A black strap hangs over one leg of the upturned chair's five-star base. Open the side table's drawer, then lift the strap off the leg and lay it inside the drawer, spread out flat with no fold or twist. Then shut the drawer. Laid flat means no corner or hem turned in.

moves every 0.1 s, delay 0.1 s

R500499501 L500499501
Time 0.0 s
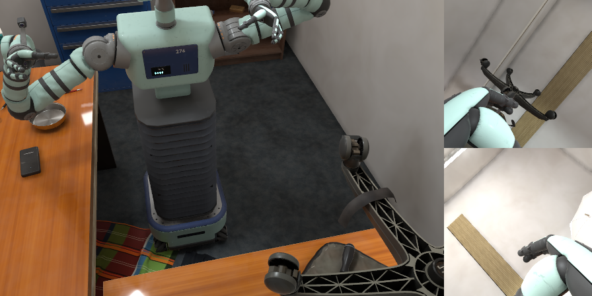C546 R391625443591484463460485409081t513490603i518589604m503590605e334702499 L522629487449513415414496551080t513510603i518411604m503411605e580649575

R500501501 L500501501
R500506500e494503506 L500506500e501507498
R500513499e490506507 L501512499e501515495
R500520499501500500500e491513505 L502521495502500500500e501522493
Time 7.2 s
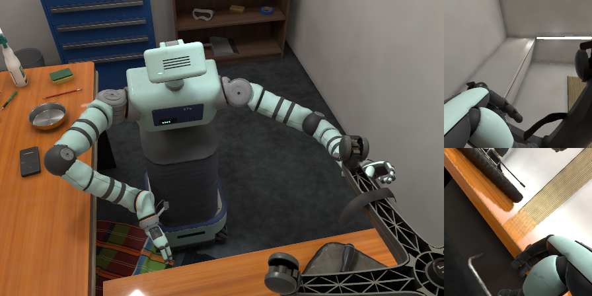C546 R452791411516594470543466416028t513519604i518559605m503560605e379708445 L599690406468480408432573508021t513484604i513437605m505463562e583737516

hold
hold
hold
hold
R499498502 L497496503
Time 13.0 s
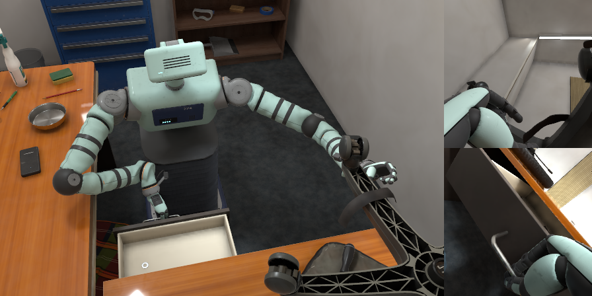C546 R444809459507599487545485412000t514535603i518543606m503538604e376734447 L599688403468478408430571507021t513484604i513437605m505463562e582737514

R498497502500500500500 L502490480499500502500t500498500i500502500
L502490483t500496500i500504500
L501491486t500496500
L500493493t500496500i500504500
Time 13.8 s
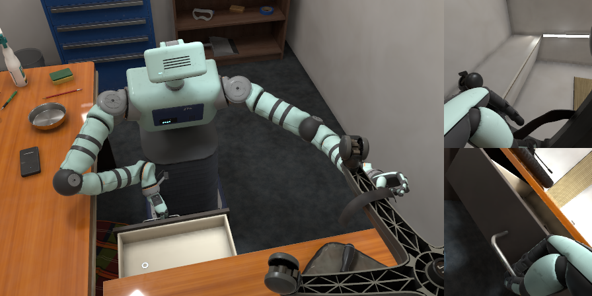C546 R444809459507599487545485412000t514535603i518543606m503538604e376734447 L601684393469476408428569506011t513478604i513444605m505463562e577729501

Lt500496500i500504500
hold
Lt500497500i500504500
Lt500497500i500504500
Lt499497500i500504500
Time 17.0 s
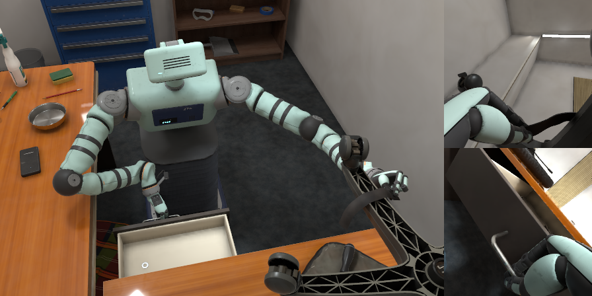C546 R444809459507599487545485412000t514535603i518543606m503538604e376734447 L602683393469477408429570507000t513466606i515456606m505463556e577728502

L510470517502501495500
L512468523502502495500
Rt501513495i498488495 L514468528503501495500
L515469532503501495500
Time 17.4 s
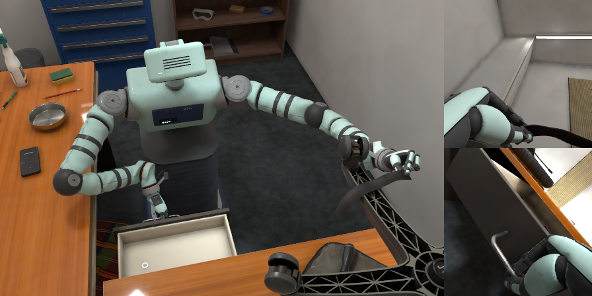C546 R444809459507599487545485412000t514535603i518543606m503538604e376734447 L608669403466483408435575510000t513466606i515456606m505463556e582715510

L515470536502501495500
L515472538502501496500
L515472537502501496500
L514472536502501495500
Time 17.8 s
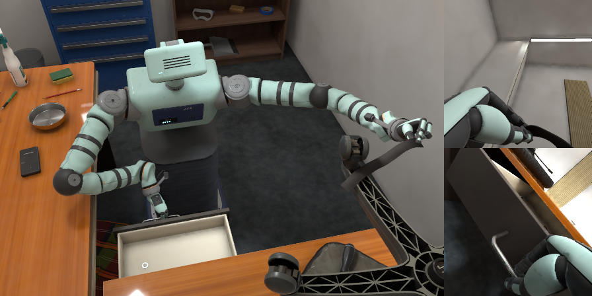C546 R444809459507599487545485412000t513535604i515543605m503538604e376734447 L615659416463488408439578514000t513466606i515456606m505463556e585706519

L513474535502501495500
L511478530502501497500
L508483522501501498500
L504488514500501498500
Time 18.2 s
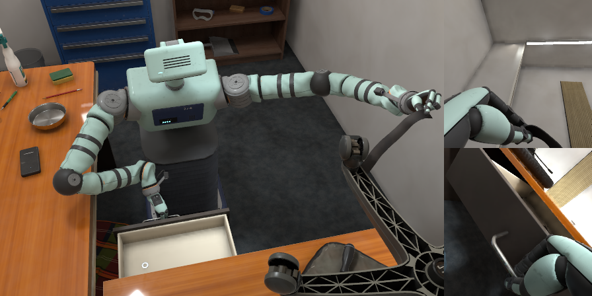C546 R444809459507599487545485412000t513535604i515543605m503538604e376734447 L621649430462493408444581517000t512466606i515456606m505463556e585698528

hold
hold
Rt501515494i501487494
hold
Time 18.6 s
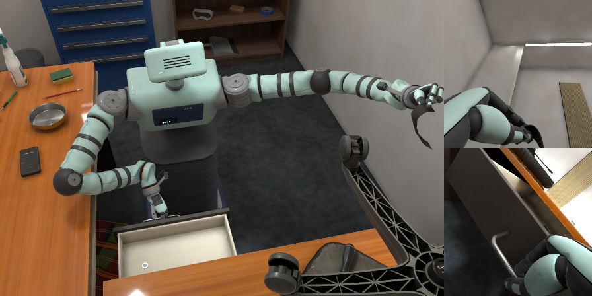C546 R444809459507599487545485412000t513535604i516543605m503538604e376734447 L622648432461493408445582517000t512466606i515456606m505463556e585697529

hold
hold
Ri497489495
L497498501
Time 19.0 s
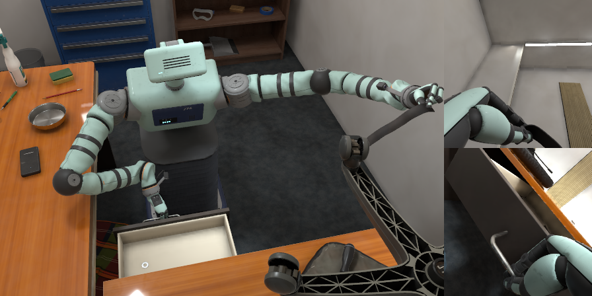C546 R444809459507599487545485412000t514535604i520542605m503538604e376734447 L622648432461493408445582517000t512466606i515456606m505463556e585697529

hold
hold
R499497502
hold
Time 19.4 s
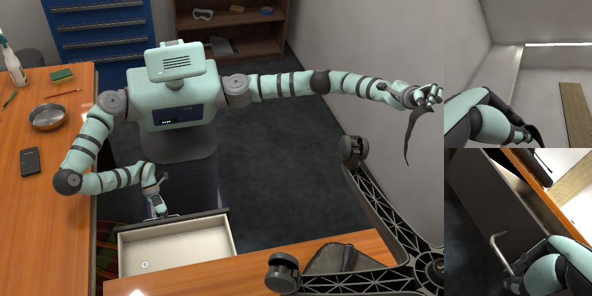C546 R444809459507599487545485412000t515534604i522541605m503538603e376734447 L622648432461493408445582517000t512466606i515456606m505463556e585697529

hold
hold
hold
hold
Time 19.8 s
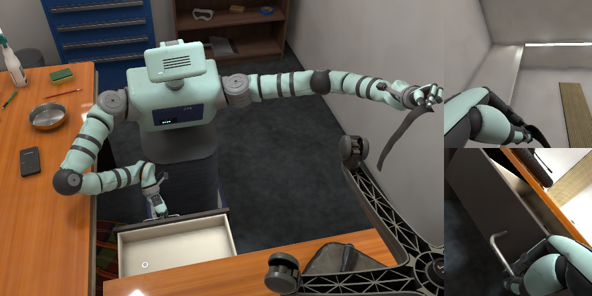C546 R444809459507599487545485412000t515534604i522541605m503538603e376734447 L622648432461493408445582517000t512466606i515456606m505463556e585697529

hold
Rt501516493
hold
hold
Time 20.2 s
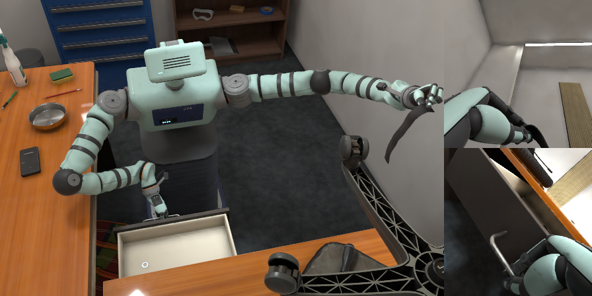C546 R444809459507599487545485412000t515534604i522541605m503537603e376734447 L622648432461493408445582517000t512466606i515456606m505463556e585697529

hold
hold
hold
hold
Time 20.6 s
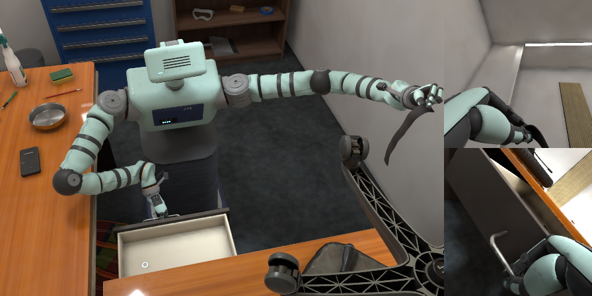C546 R444809459507599487545485412000t515534604i522541605m503537603e376734447 L622648432461493408445582517000t512466606i515456606m505463556e585697529

hold
hold
hold
Rt502517493m500499499
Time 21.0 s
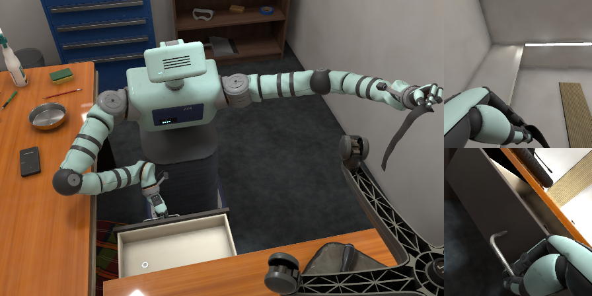C546 R444809459507599487545485412000t515534604i522541605m503537603e376734447 L622648432461493408445582517000t512466606i515456606m505463556e585697529

hold
hold
hold
hold
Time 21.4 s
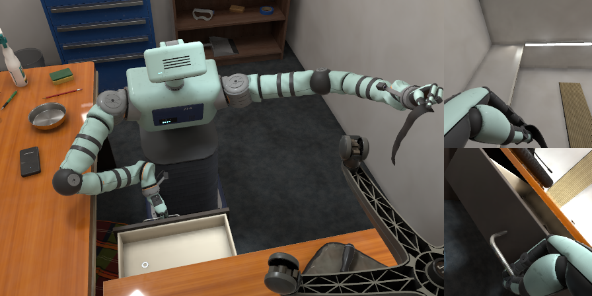C546 R444809459507599487545485412000t516534604i522541605m503537603e376734447 L622648432461493408445582517000t512466606i515456606m505463556e585697529

hold
hold
hold
hold
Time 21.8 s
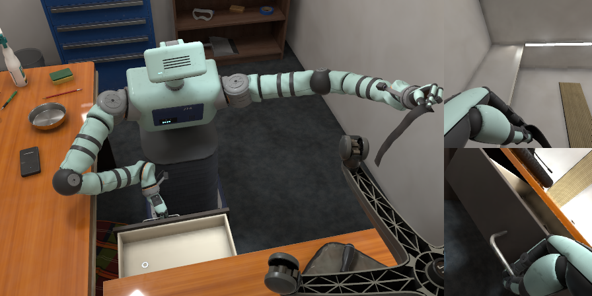C546 R444809459507599487545485412000t516534604i522541605m503537602e376734447 L622648432461493408445582517000t512466606i515456606m505463556e585697529

hold
hold
hold
hold
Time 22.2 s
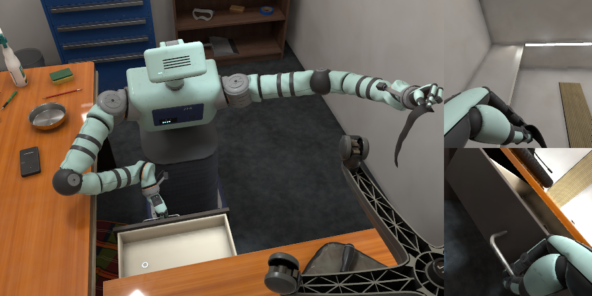C546 R444809459507599487545485412000t515534604i522541605m503537602e376734447 L622648432461493408445582517000t512466606i515456606m505463556e585697529

hold
Rt503517493i495489495
hold
hold
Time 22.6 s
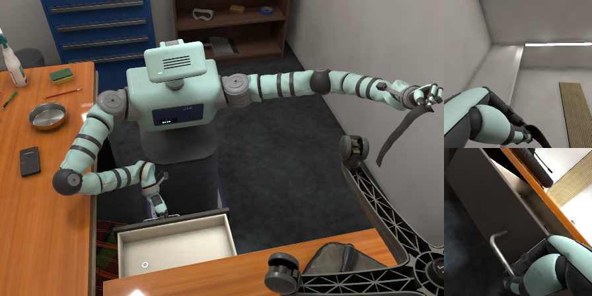C546 R444809459507599487545486412000t515535604i516542605m503537603e376734447 L622648432461493408445582517000t512466606i515456606m505463556e585697529

Rt504518492i501490496
Rt500515494
R499498501500500500500t500514494
Rt501514494
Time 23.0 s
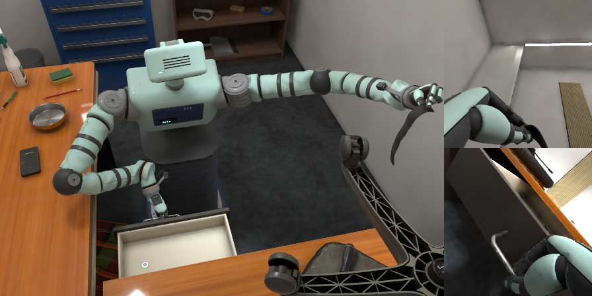C546 R443809459507599487545486412000t514535604i519542605m503537603e376734447 L622648432461493408445582517000t512466606i515456606m505463556e585697528

Rt501515494i498489495 L499498501
R499497500
Ri497489495
Rt502515494i496489495
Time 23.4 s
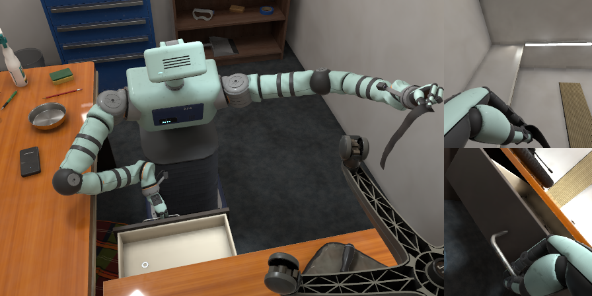C546 R443809459507599487545486412000t514535604i520541605m503537603e376734447 L622648432461493408445582517000t512466606i515456606m505463556e585697528

hold
Rt501515494i499489496
Ri501489496
hold
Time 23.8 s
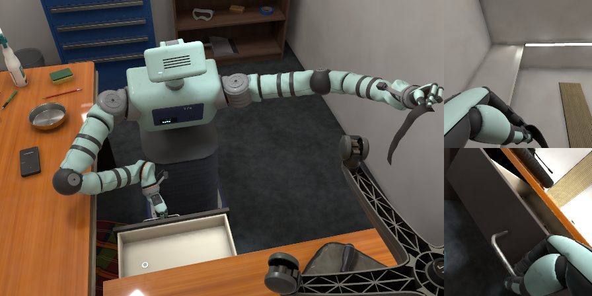C546 R443809459507599487545486412000t514535604i518542606m503537603e376734447 L622648432461493408445582517000t512466606i515456606m505463556e585697528

Ri498488495
hold
Rt501516493
Ri500489496
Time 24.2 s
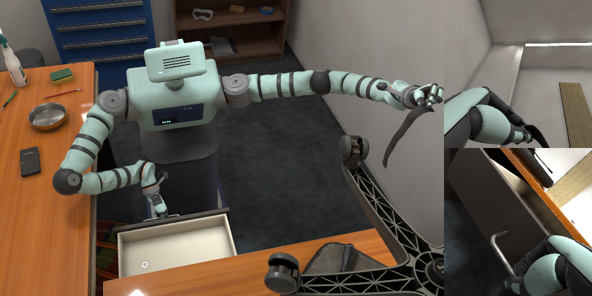C546 R444809459507599487545486412000t514535604i516542605m503537603e376734447 L622648432461493408445582517000t512466606i515456606m505463556e585697528

Ri501490496
hold
Ri499489495
hold
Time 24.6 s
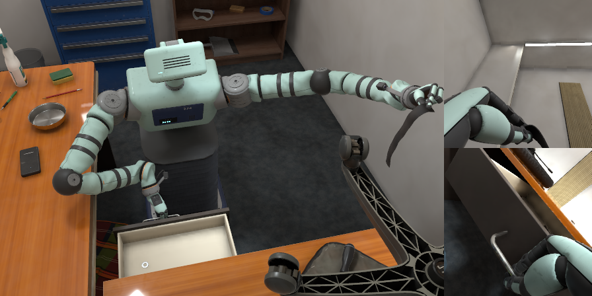C546 R443809459507599487545486412000t514535604i518542606m503537603e376734447 L622648432461493408445582517000t512466606i515456606m505463556e585697528

hold
hold
hold
hold
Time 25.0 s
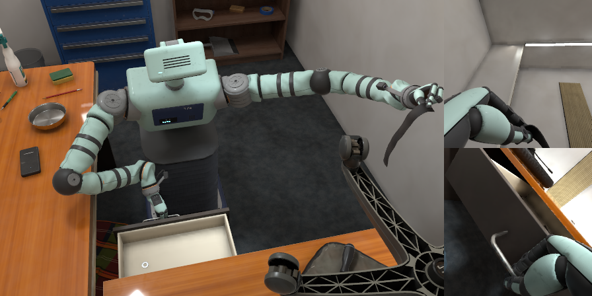C546 R443809459507599487545486412000t514535604i517542605m503537603e376734447 L622648432461493408445582517000t512466606i515456606m505463556e585697528

hold
hold
hold
hold
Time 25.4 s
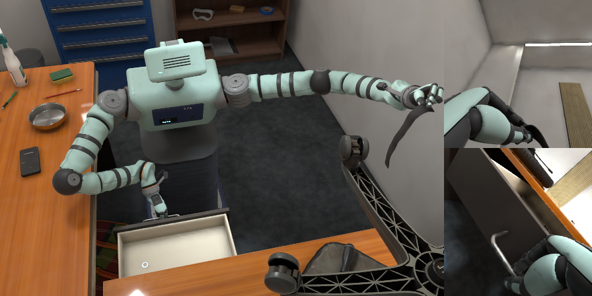C546 R443809459507599487545486412000t514535604i517542605m503537603e376734447 L622648432461493408445582517000t512466606i515456606m505463556e585697528

hold
Rt501516493i499490496 L490505505502501496500
L479513510504502492500
L470521515506503488500
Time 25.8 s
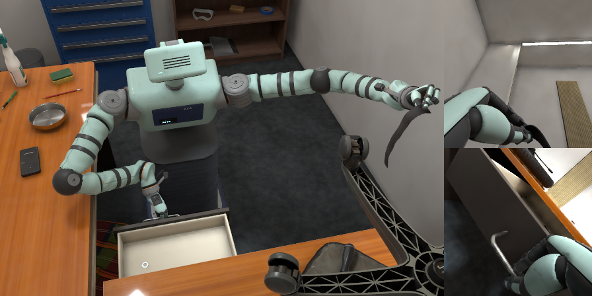C546 R443809459507599487545486412000t514535604i517542606m503537603e376734447 L619650433460497408449584519000t512466606i515456606m505463556e586697530

L462528518508504484500
L456533520509505481500
L452536520509506480500
L451537517510506480500
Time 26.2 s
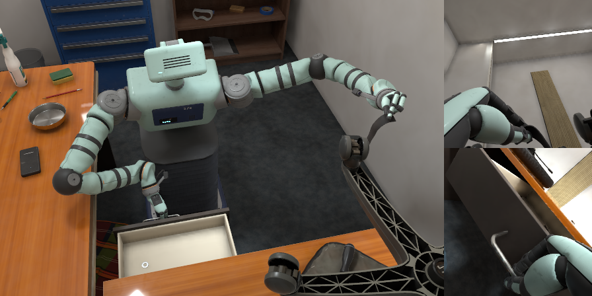C546 R443809459507599487545486412000t514535604i517543606m503537603e376734447 L603664440457517411471590532000t512466606i515456606m505463556e585695547

L452538512510506480500e495495521
L452540505509506481500
L453541498509506482500
L455541489509505482500
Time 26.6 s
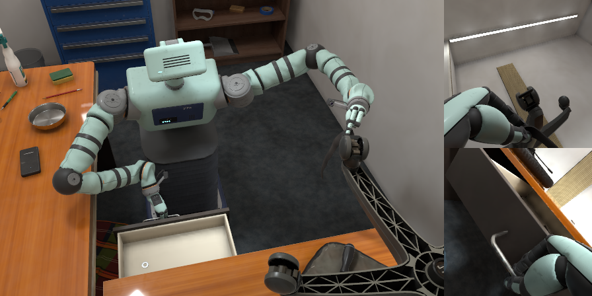C546 R443809459507599487545486412000t514536604i517543606m503537603e376734447 L582683443460541418499589545000t511466606i515456606m505463556e583691558

L456541483508505483500
Rt500516494 L457541479508504485500
L458540477507504486500
Rt500516493 L456538477506504487500
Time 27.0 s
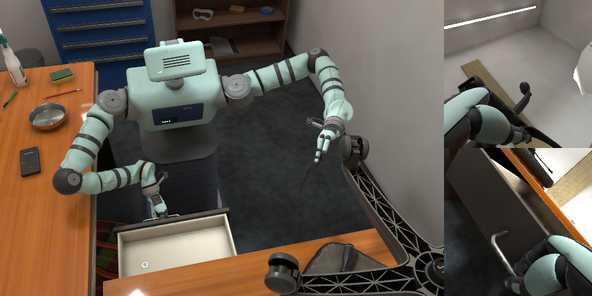C546 R443809459507599487545486412000t514535604i517543606m503537603e376734447 L562705433468561428526579555000t511465606i515456606m505463556e585694550

L454535479506503488500
L457528484505502491500
L461521489503501493500
L460517491503502494500
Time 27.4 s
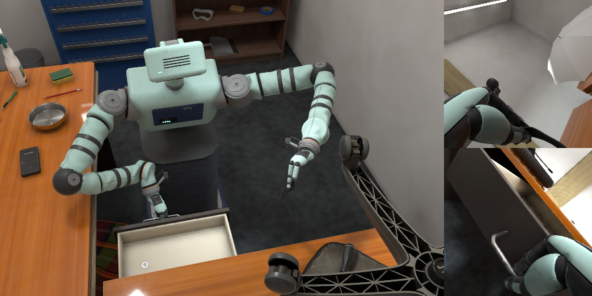C546 R443809459507599487545486412000t514536604i517543606m503537603e376734447 L545718426474570433537571560000t511465606i515456606m505463556e587698540

L457514493502502495500
L456513495502501495500
L453512497502500496500e485478466
L449511498502500496500e481478462
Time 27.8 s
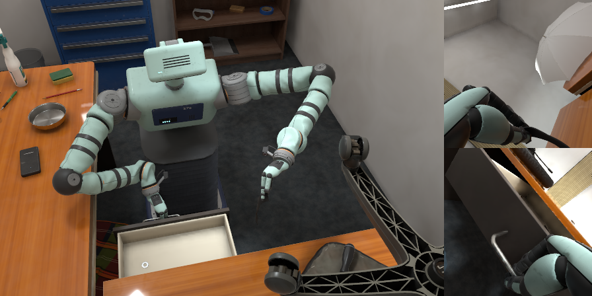C546 R443809459507599487545486412000t514536604i517543606m503537603e376734447 L527725422478574436544566561000t511465606i515456606m505463556e584692528

L448511499502501496500e478482460
L447511499502501497500e475485458
L447511499501501497500e471487457
L447510499501501497500e467489457
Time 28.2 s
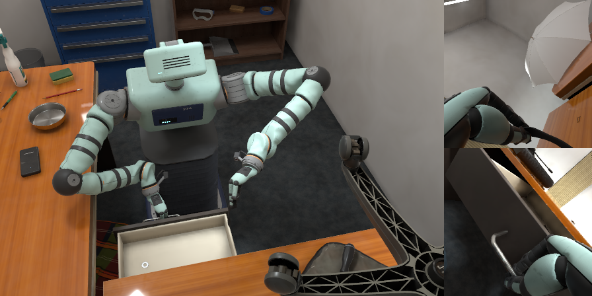C546 R443809459507599487545486412000t514536604i517543606m503537603e376735447 L504731421481576438548562562000t511465606i515456606m505463556e575683511

L447510499501501498500e463492458
L448510499501501498500
L448511499501500497500
L448510499501500497500e453498466
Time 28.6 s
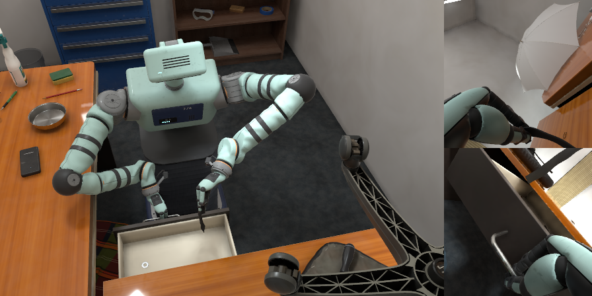C546 R443809459507599487545486412000t514536604i517543606m503537603e376734447 L481737420484578440551559563000t511465606i515456606m505463556e559679493

L448510499501501497500e451498471
Rt500516493 L447510499501501497500e450502474
L447510499501501498500e450505478
L448510499501501498500e449507482
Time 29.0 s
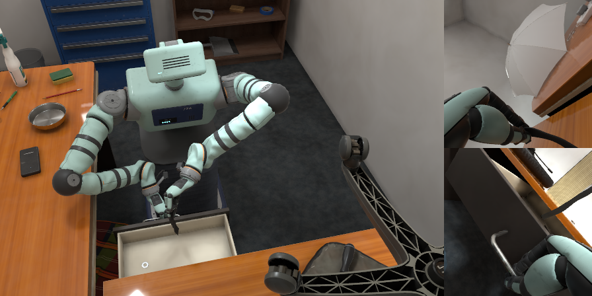C546 R443809459507599487545486412000t514536604i517543606m503537603e376735447 L457742419487580442554555564000t510465606i515456606m505463556e537678480

L451512499501501497500e452510486
L456514499501501498500e456513489
L470520500501501499500
L486523502
